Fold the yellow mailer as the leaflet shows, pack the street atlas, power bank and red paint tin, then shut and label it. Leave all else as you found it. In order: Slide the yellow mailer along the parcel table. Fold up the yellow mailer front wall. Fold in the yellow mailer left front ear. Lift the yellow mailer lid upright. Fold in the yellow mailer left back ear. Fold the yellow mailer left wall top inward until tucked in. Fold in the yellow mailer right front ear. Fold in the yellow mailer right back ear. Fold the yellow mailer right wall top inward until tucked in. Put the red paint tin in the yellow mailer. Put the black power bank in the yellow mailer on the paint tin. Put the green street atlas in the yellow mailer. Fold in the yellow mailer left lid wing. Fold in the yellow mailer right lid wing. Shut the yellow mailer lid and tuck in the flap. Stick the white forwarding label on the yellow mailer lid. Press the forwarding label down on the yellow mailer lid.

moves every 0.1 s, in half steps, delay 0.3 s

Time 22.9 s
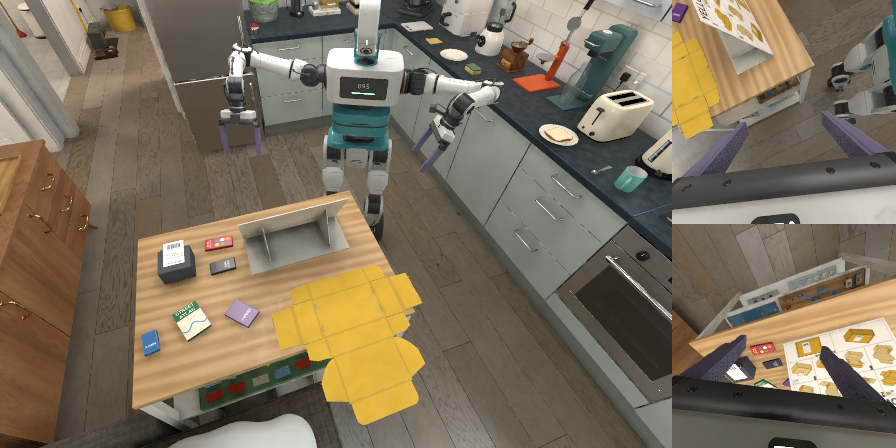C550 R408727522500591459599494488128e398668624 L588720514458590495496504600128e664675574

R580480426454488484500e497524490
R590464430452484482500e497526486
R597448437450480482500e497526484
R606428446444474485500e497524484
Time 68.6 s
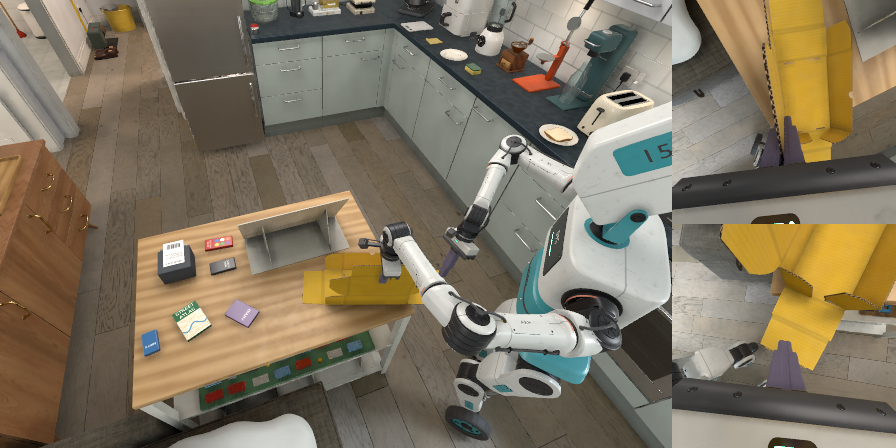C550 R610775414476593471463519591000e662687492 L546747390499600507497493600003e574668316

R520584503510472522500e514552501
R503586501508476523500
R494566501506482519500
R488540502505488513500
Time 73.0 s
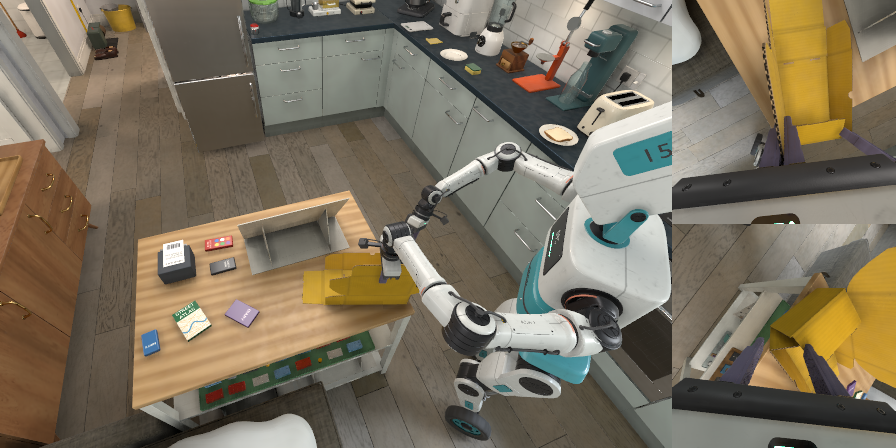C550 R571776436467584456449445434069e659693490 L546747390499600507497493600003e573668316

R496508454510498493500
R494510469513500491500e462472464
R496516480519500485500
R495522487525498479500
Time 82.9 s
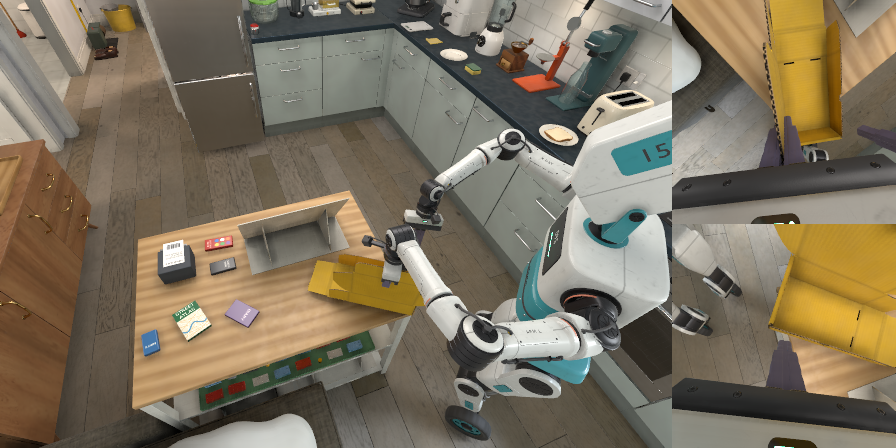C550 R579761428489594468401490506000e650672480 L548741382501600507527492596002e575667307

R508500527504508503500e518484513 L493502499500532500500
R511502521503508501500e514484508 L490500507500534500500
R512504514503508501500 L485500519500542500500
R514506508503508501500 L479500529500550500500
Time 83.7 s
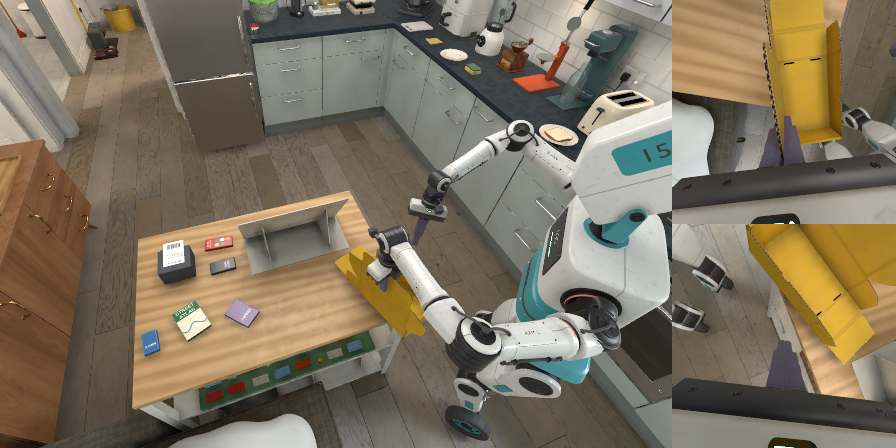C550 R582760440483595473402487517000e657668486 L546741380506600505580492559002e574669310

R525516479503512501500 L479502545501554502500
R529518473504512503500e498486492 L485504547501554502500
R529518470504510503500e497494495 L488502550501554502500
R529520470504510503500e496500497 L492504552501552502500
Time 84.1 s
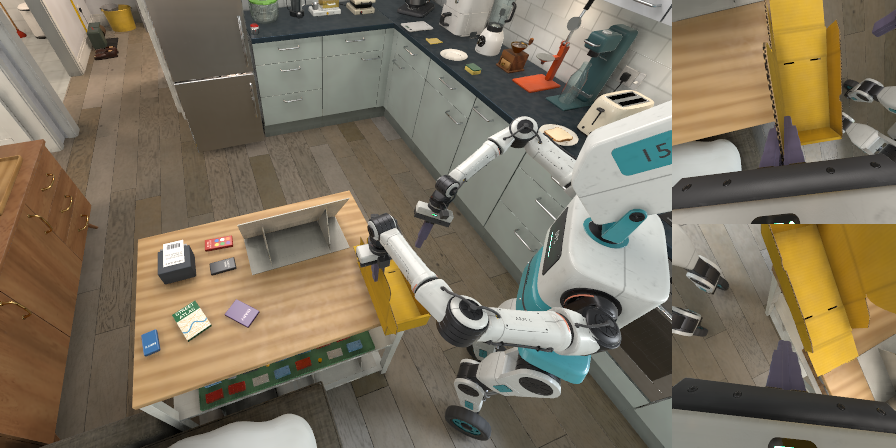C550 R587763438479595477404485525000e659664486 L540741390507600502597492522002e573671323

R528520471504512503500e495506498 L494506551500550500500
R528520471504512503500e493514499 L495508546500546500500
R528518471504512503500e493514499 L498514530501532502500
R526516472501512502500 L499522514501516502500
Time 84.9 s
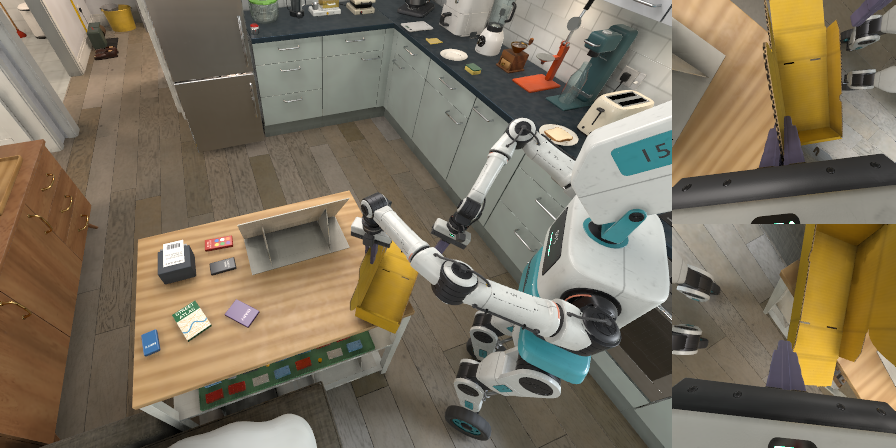C550 R599771426472595486411479540000e656665484 L537745408506600498590493458002e576676347

hold
hold
L502528499499500498500
hold
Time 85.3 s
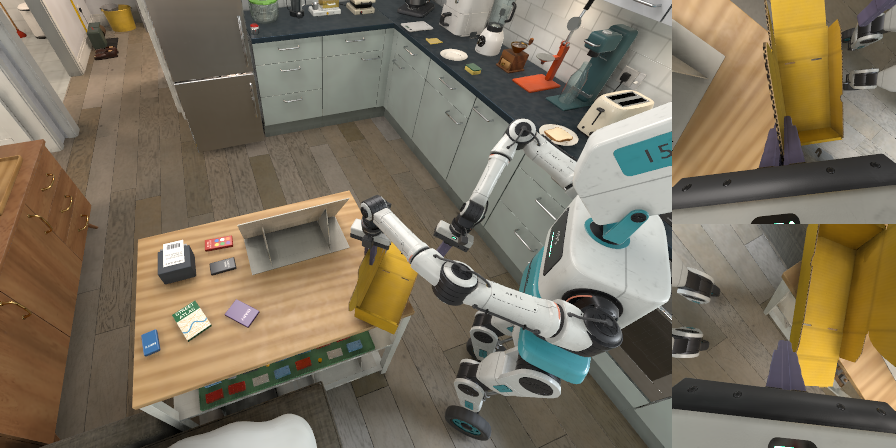C550 R600771425471595486411479541000e656665484 L537747408506600498590494458003e576677348

R496526502
R494572501e483570502
R491594500e479586500
R490584503500502500500e488574499
R484556509e497560504 Le499508498
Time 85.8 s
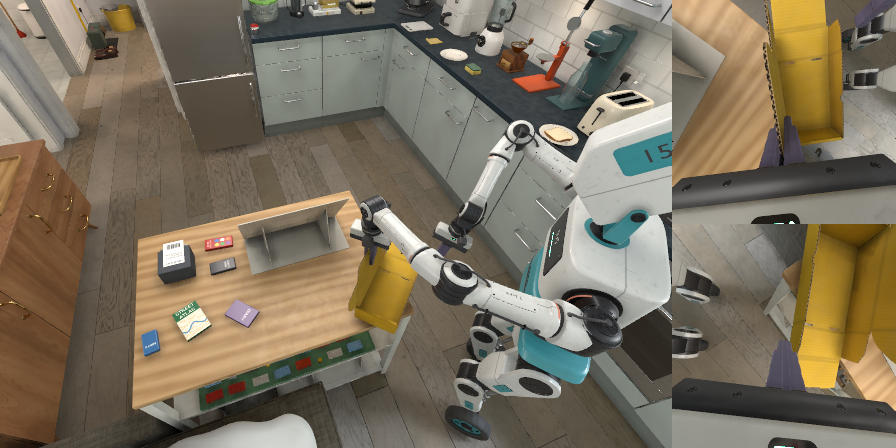C550 R599775425471595486411479541000e655667484 L537747408506600498590494458002e576677348

R475528521e506538511
R454510529
R434504529
R419500514499500498500
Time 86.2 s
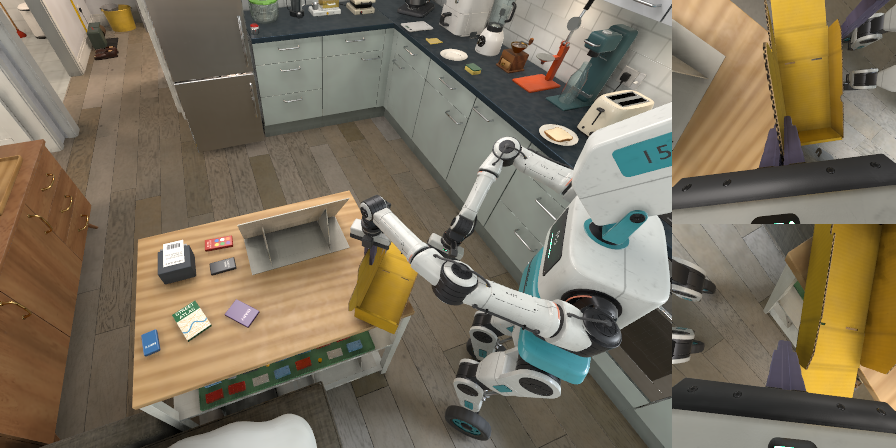C550 R597790426472595486411479541000e653683484 L537747408506600498590494458002e576677348

R416502496499500494500
R422502469498500488500
R437502447494502476500
R460500431490502469500
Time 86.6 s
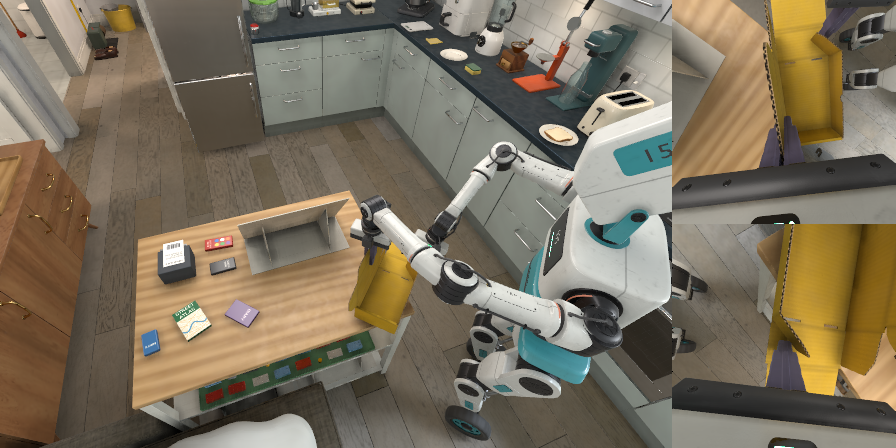C550 R583791430473595486411481541000e650686482 L537747408506600498590494458002e576677348

R484500420487500468500
R505502425490500473500
R522502436493500483500
R509498450496500497500
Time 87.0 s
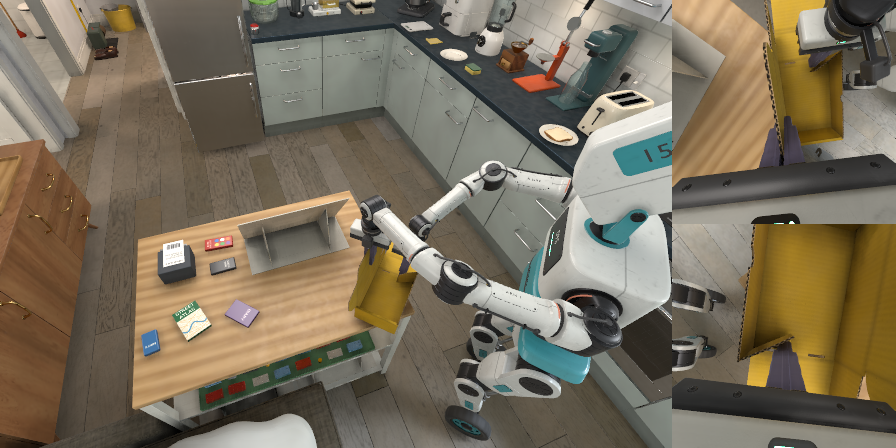C550 R572791418492598480409502542000e639695465 L537747408506600498590494458002e576677348

R475494459499502514500
R458482473500502521500
R464468501500500521500
R470444528499500523500
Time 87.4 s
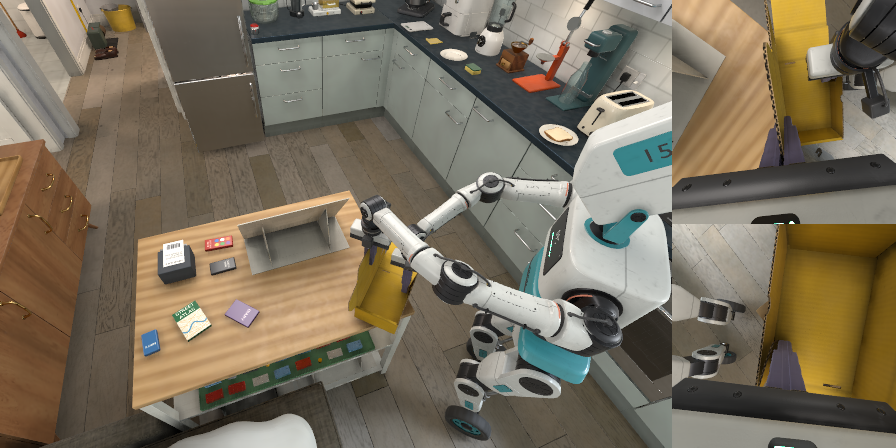C550 R574790404500597476410511542000e635699454 L537747408506600498590494458002e576677348

R470422541500500530500
R473422551500498530500
R481448562499498523500e538456566
R490478578496498518500e543482567
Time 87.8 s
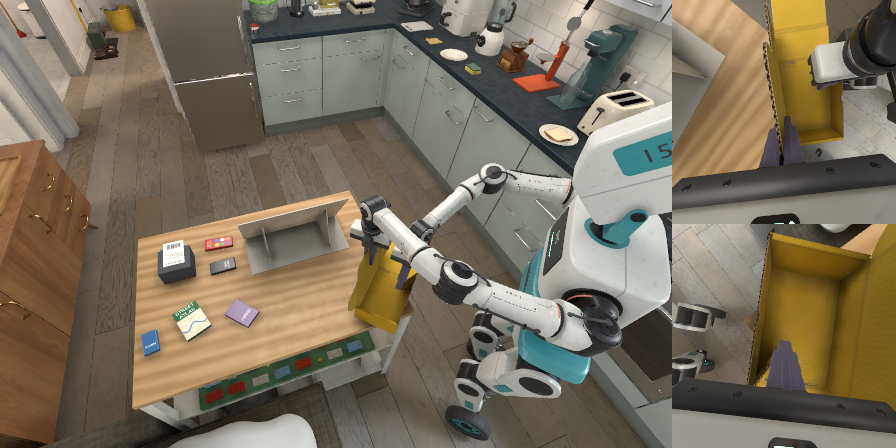C550 R566780406483596476410494542000e636692459 L537747408506600498590494458002e576677348

R495500596495498516500e550504571
R497508608496498514500
R501510611496498514500
R500512609496498514500
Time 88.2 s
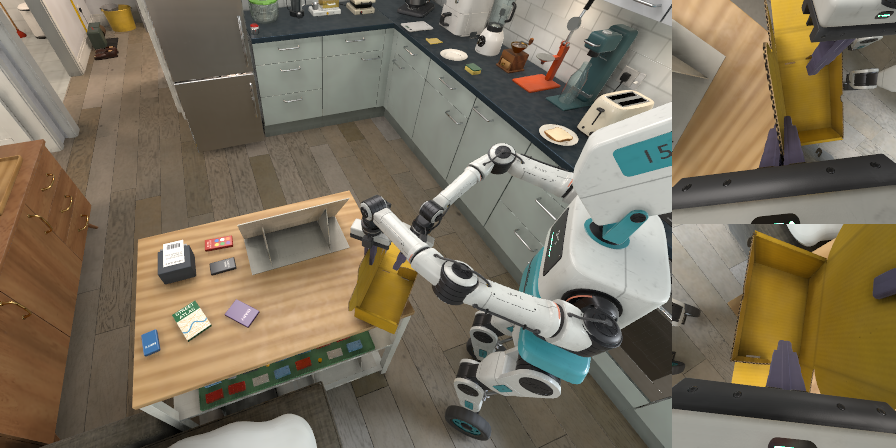C550 R563770421466591475412478541000e644683474 L537747408506600498590494458002e576677348

R498512606496496514500
R487520589497498511500
R471534559499500507500
R455546534
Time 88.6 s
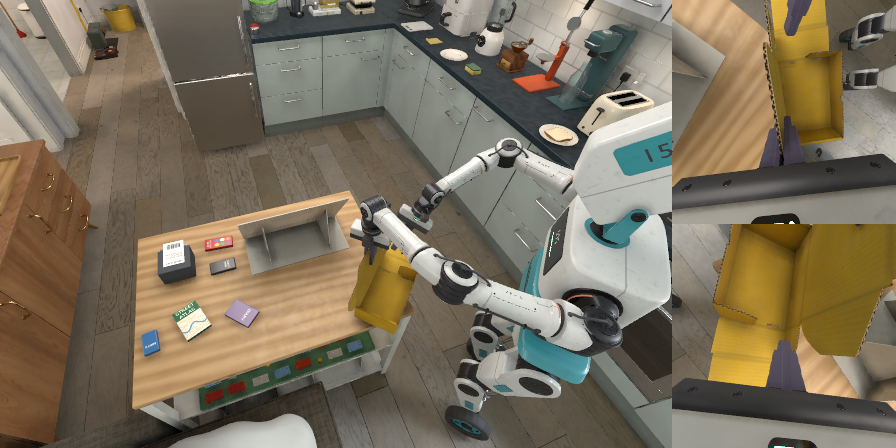C550 R564772445457585472414470540000e657687488 L537747408506600498590494458002e576677348

R442554518
R445548500500500500500
R463530477
R476512461
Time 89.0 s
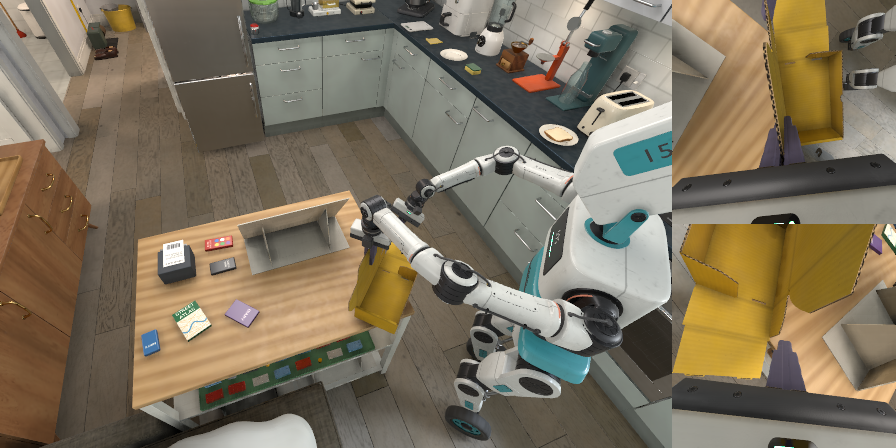C550 R557779456453583470415466540000e659696489 L537747408506600498590494458002e576677348

R484506454
R500504459
R526506477
R549506478e523468533
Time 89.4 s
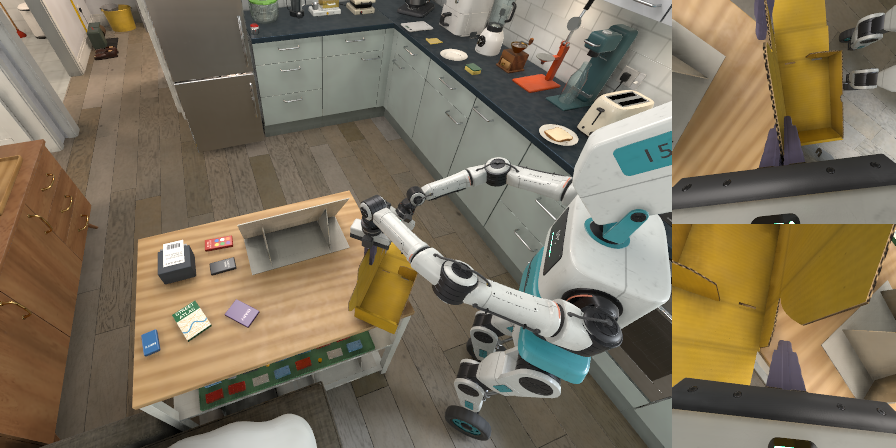C550 R550785451453583470415466540000e652703480 L537747408506600498590494458002e576677348

R565510460504502498500e522454532
R559514436510504497500e493448504
R534516416516504496500
R497514406520508496500
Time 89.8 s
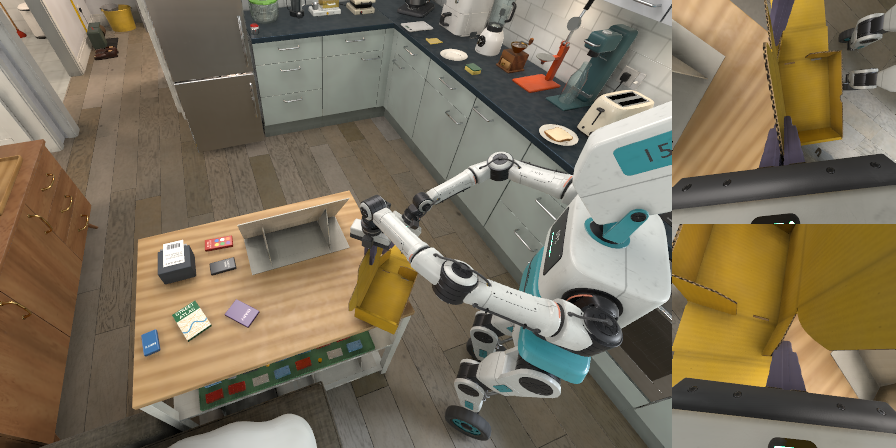C550 R557785444452583471415465540000e653699483 L537747408506600498590493458002e576677348

R460510413526510497500
R433504436523510501500
R427502462516506505500
R456492485506504499500
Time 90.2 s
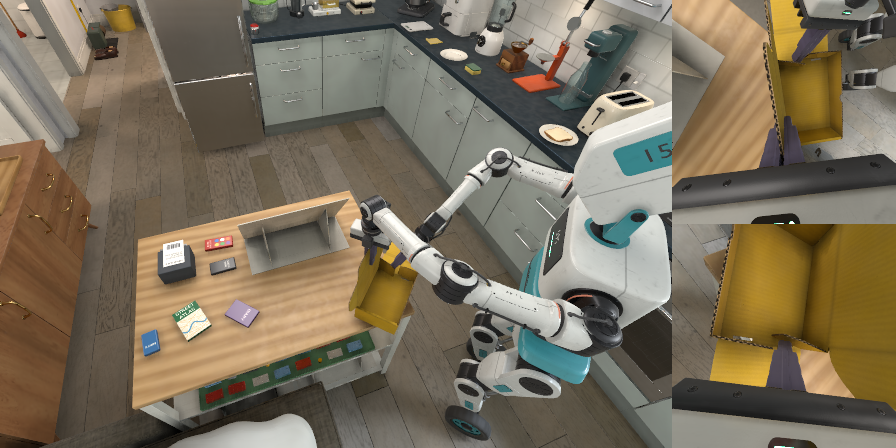C550 R562788426453587485416461539000e646689477 L537747408506600498590493458002e576677348

R508474493495502487500
R538454498490500481500
R536438503490500482500
R527436513492500486500
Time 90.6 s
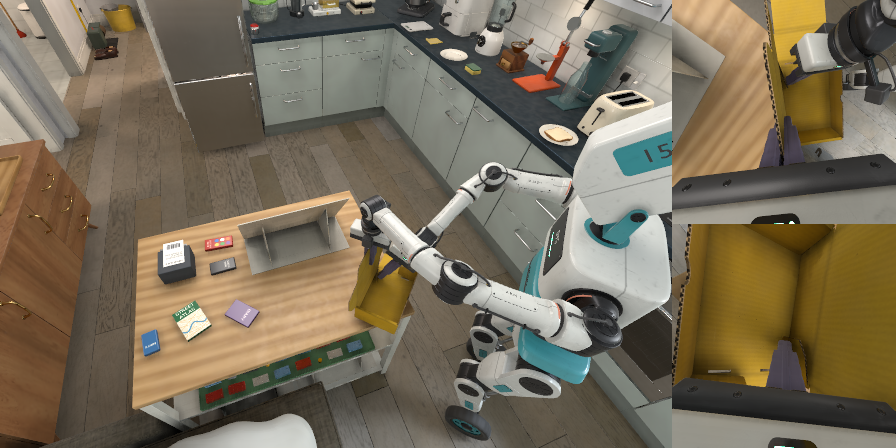C550 R553785418455589495417460539000e637690461 L537747408506600498590494458002e576677348

R525444521496500488500
R532462537497500490500
R541482555495500491500
R549496569495500491500e543486559
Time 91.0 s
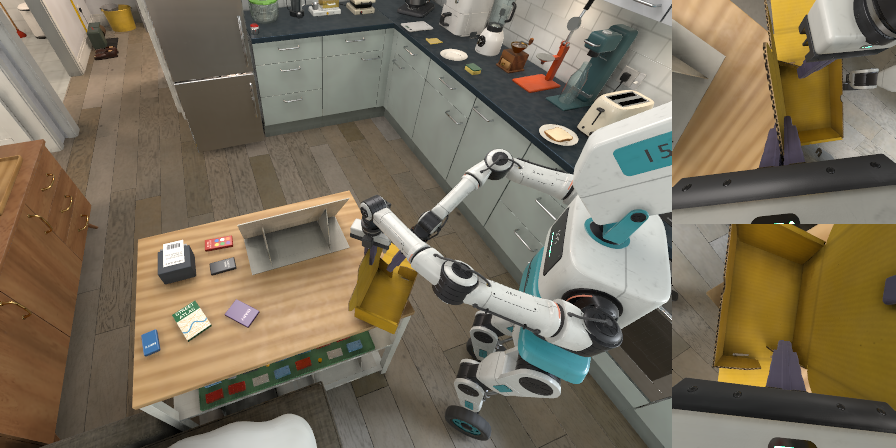C550 R559773420464593490414470541000e639683467 L537747408506600498590494458002e576677348

R553500576495500491500e548488558
R554502578495500491500
R554502578497500490500
R543502559498500492500
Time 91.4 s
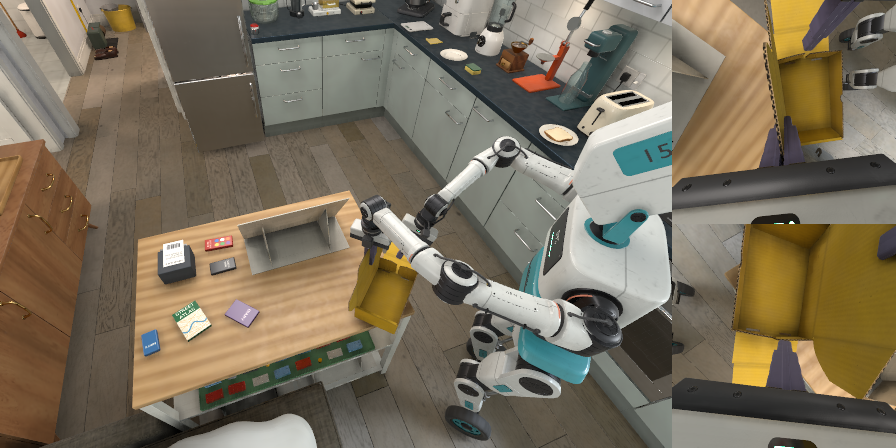C550 R569769432469594488412477541000e647679478 L537747408506600498590494458002e576677348

R520502528
hold
hold
R512526535497500495500
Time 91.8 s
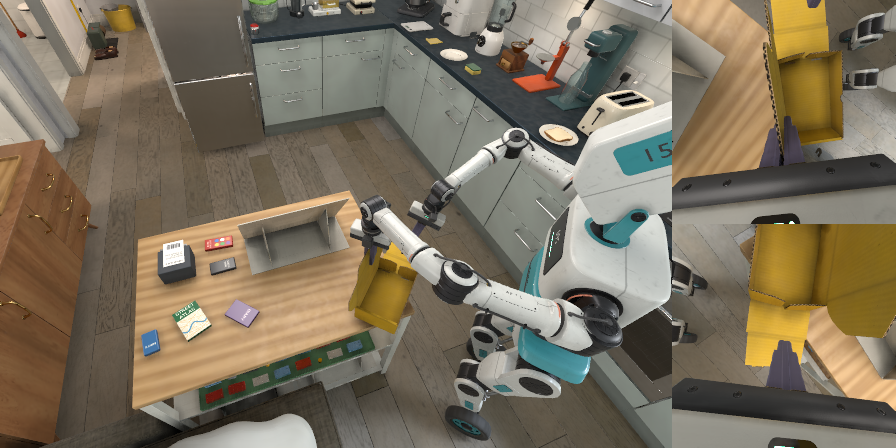C550 R580769446473595485411482542000e659678489 L537747408506600498590494458002e576677348

R531548570495500491500
R539558584495500491500
R536560578495500491500
R525574559493500495500
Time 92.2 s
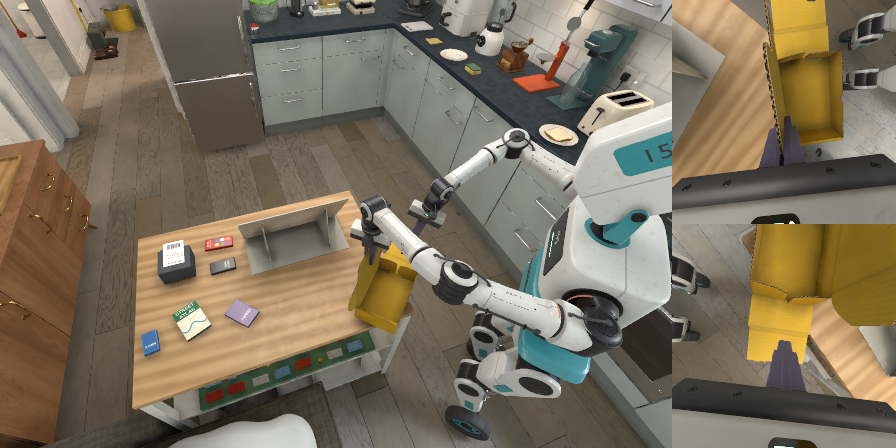C550 R584773454477596484411485542000e663681493 L537747408506600498590494458002e576676348

R516588537488498499500
R506594515484498504500
R499586503483500507500
R495556496489500506500e501538493
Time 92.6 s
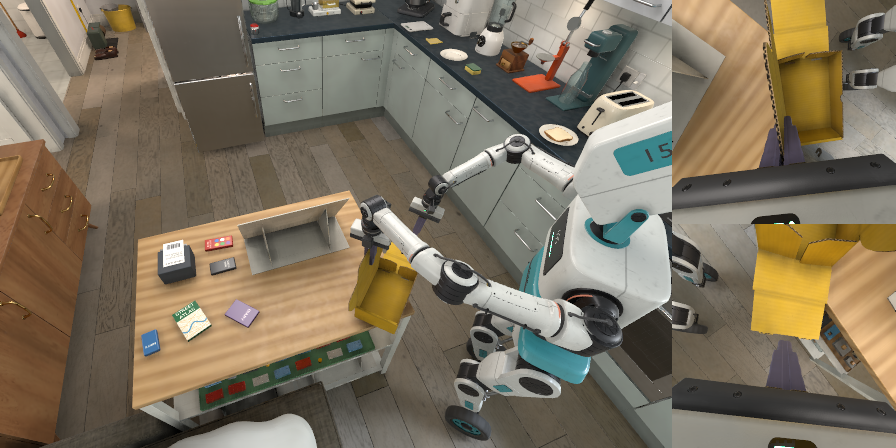C550 R590787466480596479410491542000e668688496 L537747408506600498590494458002e576677348

R493524490
R485504476
R481498465
R485492472500500500500
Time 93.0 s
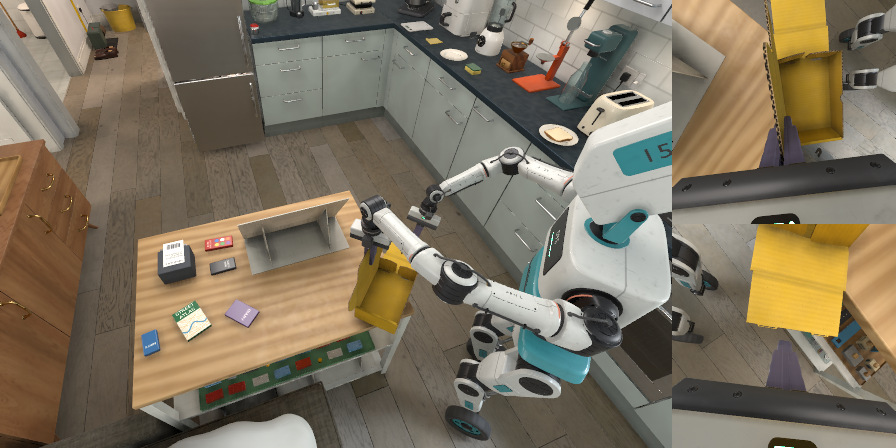C550 R590801466477592469410492542000e670701495 L537747408506600498590494458002e576677348

R491484484498502501500
R492450486492510502500
R489416479488516504500
R482402467484522504500 L504528500
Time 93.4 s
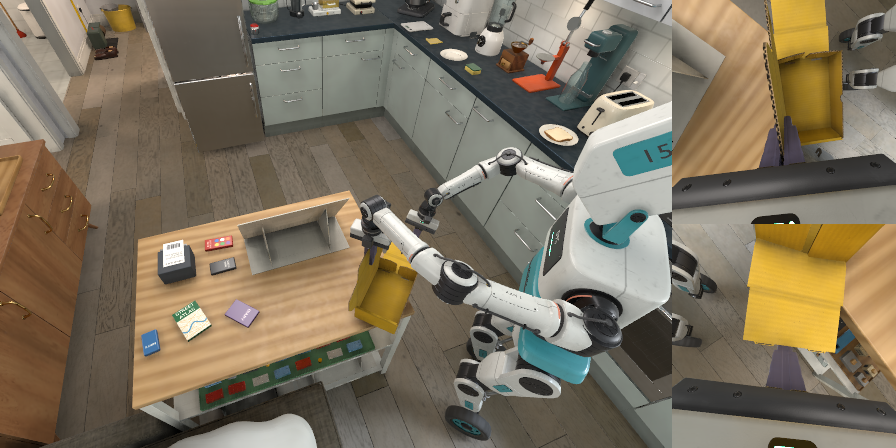C550 R587800461477592470410491543000e667701493 L537747408506600498590494458002e576677348

R479408457482526501500
R476420452481528499500
R474434448482530496500e489462497
R473446446483532493500
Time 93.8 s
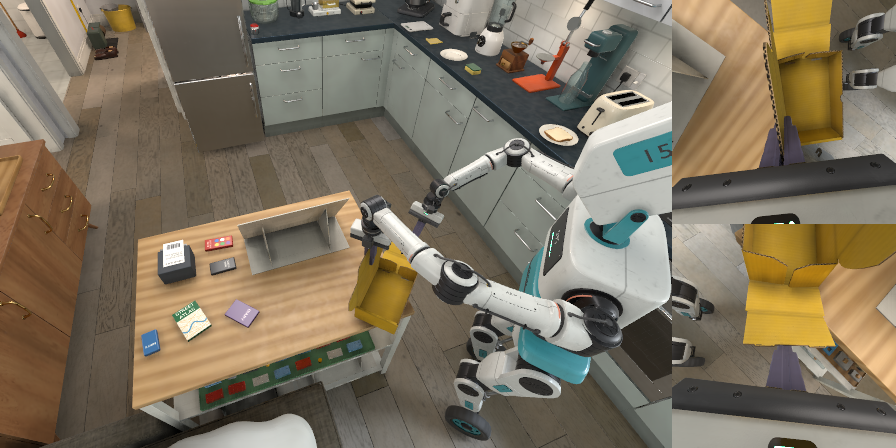C550 R585782456469589465417493555000e671693497 L537747408506600498590494458002e576677348

R471456443485532492500
R470468441489532492500
R469478442491534491500
R469486442493534490500
